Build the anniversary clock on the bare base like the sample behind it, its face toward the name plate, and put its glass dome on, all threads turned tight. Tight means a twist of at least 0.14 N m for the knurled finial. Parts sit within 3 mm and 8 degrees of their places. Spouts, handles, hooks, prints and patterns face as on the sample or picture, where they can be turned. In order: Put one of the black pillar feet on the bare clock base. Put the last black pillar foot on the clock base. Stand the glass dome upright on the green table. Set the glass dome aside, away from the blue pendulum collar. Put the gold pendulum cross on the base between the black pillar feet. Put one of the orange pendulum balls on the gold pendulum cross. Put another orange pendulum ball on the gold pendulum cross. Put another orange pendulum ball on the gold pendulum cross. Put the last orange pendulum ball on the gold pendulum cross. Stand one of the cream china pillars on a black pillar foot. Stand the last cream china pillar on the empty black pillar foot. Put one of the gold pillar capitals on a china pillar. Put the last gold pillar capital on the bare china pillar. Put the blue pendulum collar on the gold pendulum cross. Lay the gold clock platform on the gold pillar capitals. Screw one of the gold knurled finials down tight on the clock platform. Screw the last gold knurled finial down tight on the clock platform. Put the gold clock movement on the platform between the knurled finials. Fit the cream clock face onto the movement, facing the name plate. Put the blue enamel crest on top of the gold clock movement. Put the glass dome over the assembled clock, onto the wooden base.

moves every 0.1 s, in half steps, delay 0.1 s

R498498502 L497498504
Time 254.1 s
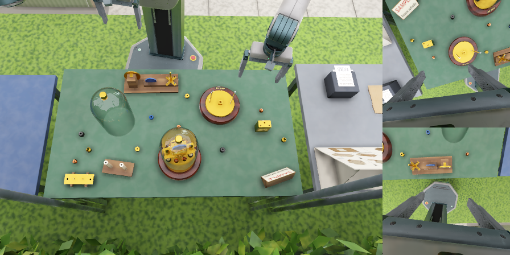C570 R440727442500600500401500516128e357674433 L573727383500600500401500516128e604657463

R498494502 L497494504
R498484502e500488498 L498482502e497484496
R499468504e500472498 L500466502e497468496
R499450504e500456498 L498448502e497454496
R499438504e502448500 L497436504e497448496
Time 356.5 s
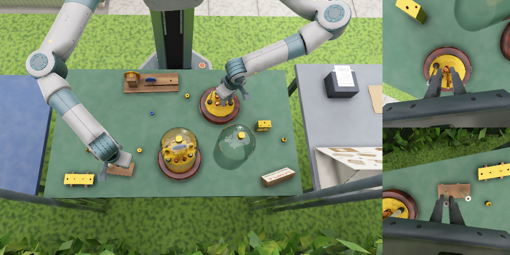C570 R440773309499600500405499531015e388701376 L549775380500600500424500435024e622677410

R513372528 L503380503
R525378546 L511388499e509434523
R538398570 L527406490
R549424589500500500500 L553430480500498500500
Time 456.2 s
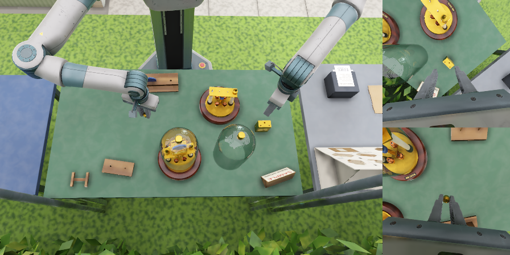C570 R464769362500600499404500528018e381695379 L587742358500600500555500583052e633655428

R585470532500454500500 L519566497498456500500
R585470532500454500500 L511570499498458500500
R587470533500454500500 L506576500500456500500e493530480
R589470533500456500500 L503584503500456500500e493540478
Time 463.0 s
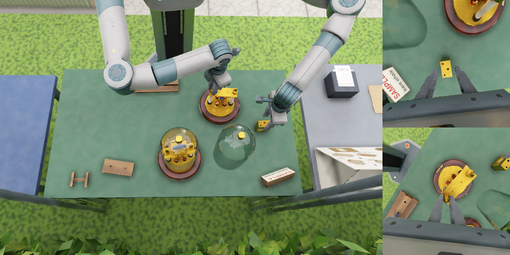C570 R532759385501600500549499413018e450703369 L592777357500600499499501600052e634674423

hold
R498496501500500500510
R498492501500492500507
R498492501498454500500
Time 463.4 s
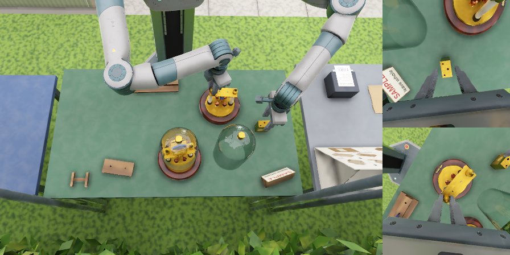C570 R532759385500600500548500412028e450703369 L592777357500600499499501600052e634674423

R497494503499410498500
R497496503500378500500 L497496503
R498496501500366500500
R500496502500364500500
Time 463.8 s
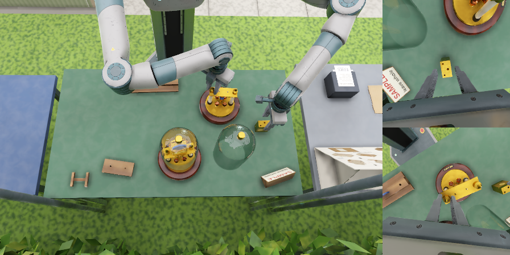C570 R532758386501600500586499449025e449701368 L592777357500600499499501600052e634674423

R500498502500362500500
R498498501500364500500
R498498501500364500500
R498498501500364500500
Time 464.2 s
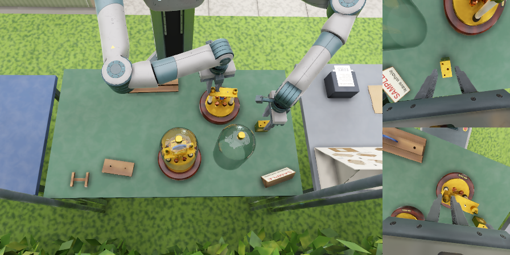C570 R532758385500600500592500540025e450697368 L592777357500600499499501600052e634674423

R497498503500364500500
R497498503500364498500
R498498501500364498500
R498498501500362500500
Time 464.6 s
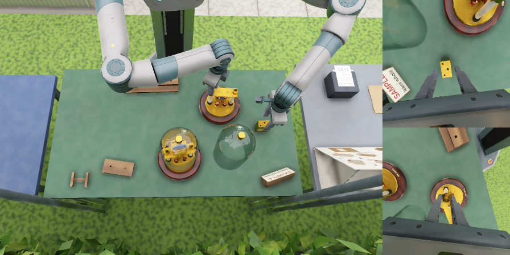C570 R532758386500600501542499591025e450695368 L592777357500600499499501600052e634674423

R498498501500362500500
R498498501500364500500
R498498501500364500500
R498498501500364500500
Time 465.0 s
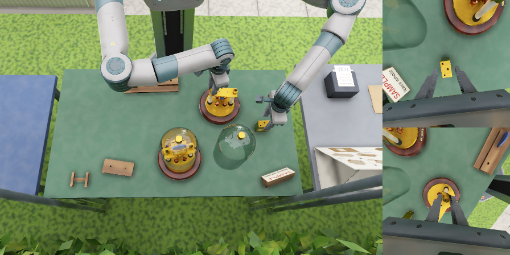C570 R532758386499600500460499592025e450693367 L592777357500600499499501600052e634674423

R498498501500364500500
R498498501500364500500
R498498501500364500500
R498498501500364500500
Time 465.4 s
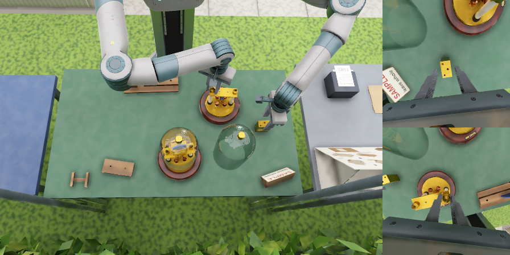C570 R532758385499600500405500532025e450691367 L592777357500600499499501600052e634674423

R498498501500364500500
R498498501500364500500
R498498501500362500500
R498498501500362500500
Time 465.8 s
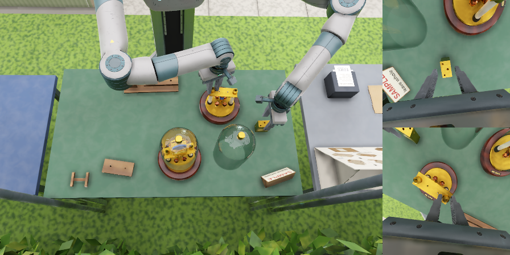C570 R532758385500600499413500451025e450690367 L592777357500600499499501600052e634674423

R498498501498364500500
R498498501498364500500
R498498501500372500500
R499498504500410500500
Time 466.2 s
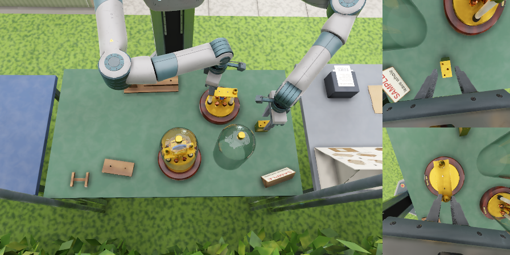C570 R532758385501600499478499403025e449688367 L592777357500600499499501600052e634674423

R499498504500454500500
hold
R498498501
hold
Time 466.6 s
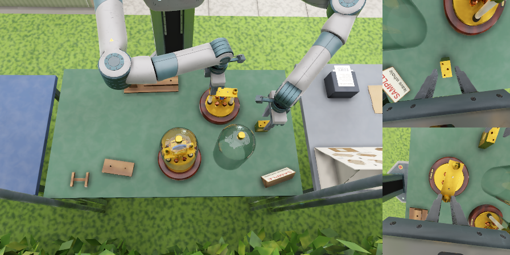C570 R532758386501600499507499400025e449688367 L592777357500600499499501600052e634674423

R498498501500508500475
R498498501500548500500
R498498501500592500500
R498498501500622500500
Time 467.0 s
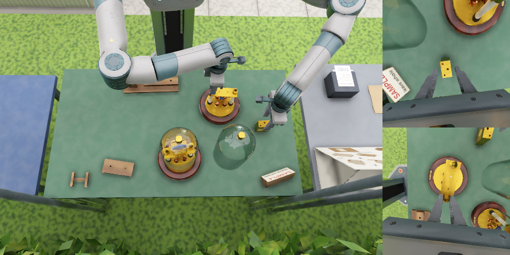C570 R532758386500600499492499400019e449688367 L592777357500600499499501600052e634674423

R498498501500632500500
R498498501500636500500
R498498501500638498500
R498498501500636498500
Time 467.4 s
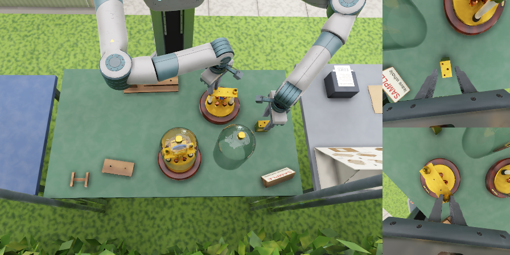C570 R532758386500600499423499437019e450689367 L592777357500600499499501600052e634674423

R498498501500636500500
R498498501500636500500
R498498501500636500500
R498498501500636500500
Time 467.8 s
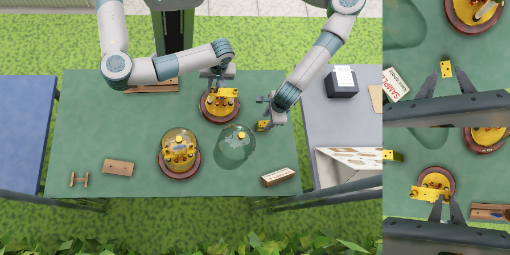C570 R533758386499600500401499515019e450690367 L592777357500600499499501600052e634674423

R496498501500636500500
R496498501500636500500
R496498501500636500500
R496498501500638500500
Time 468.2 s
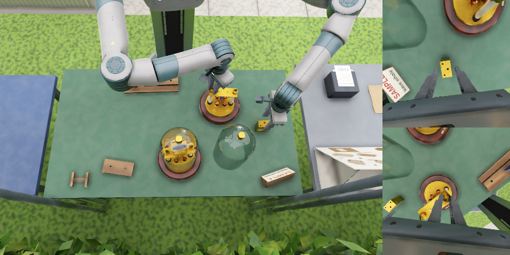C570 R533758386499600500444499583019e450692367 L592777357500600499499501600052e634674423

R496498501500638500500
R496498501500636500500
R498498501500636500500
R497498503500636500500
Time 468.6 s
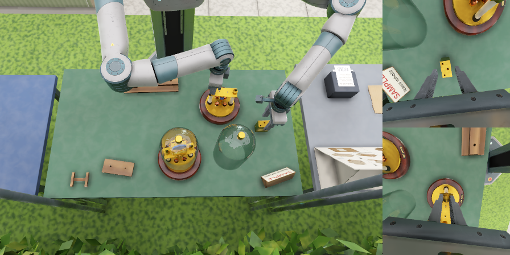C570 R533758385500600501525499597019e449694367 L592777357500600499499501600052e634674423

R497498503500636500500
R497498503500636500500
R497498503500636500500
R497498503500636500500
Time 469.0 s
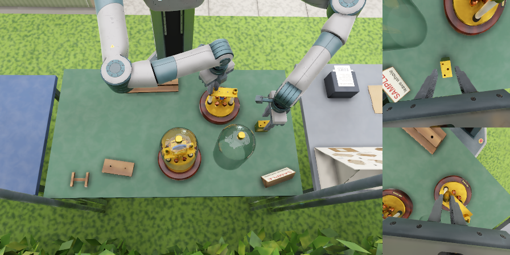C570 R533758385501600500588499547019e449696368 L592777357500600499499501600052e634674423

R497498503500636500500
R497498503500636500500e501526504
R497498503500636500500
R498498501500636500500
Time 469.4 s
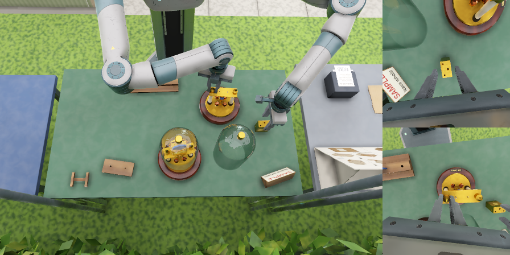C570 R532758385501600500594499466019e449699368 L592777357500600499499501600052e634674423

R498498501500630498500
R498498501500590498500
R498498501500546498500
hold
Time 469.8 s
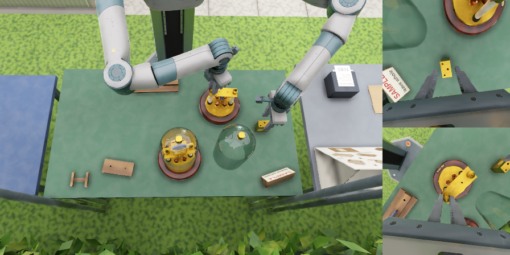C570 R532758385501600499551499414019e450703369 L592777357500600499499501600052e634673423

hold
R498498501500500500500
R498498501500500500510
R498498501500500500506
hold
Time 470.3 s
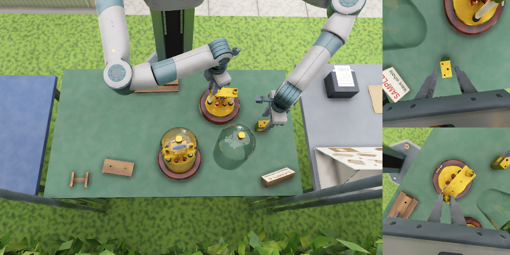C570 R532758385501600500549499413029e449703369 L592777357500600499499501600052e634673423

hold
R499496504500492500500
R499496504500454500500
R500498502500410500500
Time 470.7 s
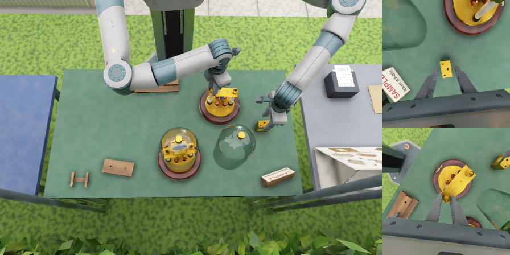C570 R532758385501600500550499413025e450703369 L592777357500600499499501600052e634673423

R498498501500378500500
R496498501500366500500
R498498501498364500500
R498498501498364500500
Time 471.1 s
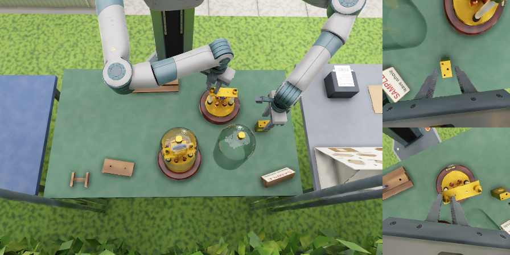C570 R533758386501600500591500460025e449700368 L592777357500600499499501600052e634673423

R497498503500364500500
R497498503500362500500
R498498501500362500500
R498498501500364500500
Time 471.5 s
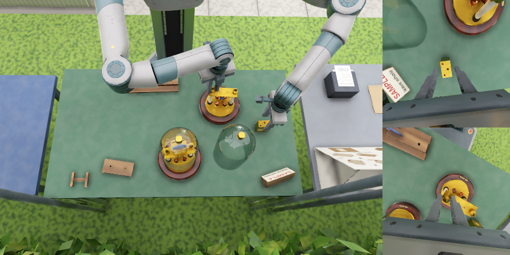C570 R532758386500600500591500541025e449697368 L592777357500600499499501600052e634673423

R498498501500364500500
R498498501500364500500
R498498501500364500500
R498498501500364500500
